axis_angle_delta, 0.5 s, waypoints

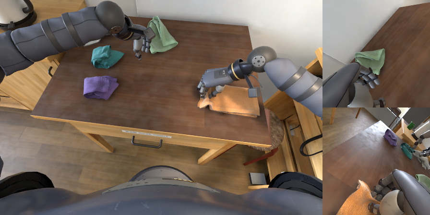R 448 -177 820, 0 2 -100, 14 99 2, 9, tips 15 30 125, 21 56 126, 3 53 126, -12 48 121, -28 49 109. L 586 72 908, 0 0 -100, -91 42 0, 30, tips 15 -24 124, 21 -70 125, 4 -69 125, -12 -70 122, -27 -72 109. Base. Head 0 62. Camera 114 1 1347, 47 0 -88, 0 -100 0

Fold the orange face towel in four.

right position: 0.0 -0.2 -0.4; rotation: -0.83 0.13 -0.54 0.9; gripper: 0.0; thumb: 0.5 3.6 -1.5; index: -0.2 -2.1 -0.8; middle: 0.2 -1.0 -0.6; ring: 0.0 0.0 0.1; little: 0.0 -0.1 0.0
left position: 0.1 -0.1 0.0; gripper: 3.1; thumb: 0.0 0.0 0.0; index: 0.0 0.0 0.0; middle: 0.0 -0.1 0.0; ring: 0.0 0.0 0.0; little: 0.0 0.0 0.0
base: 0.0 0.0 0.0
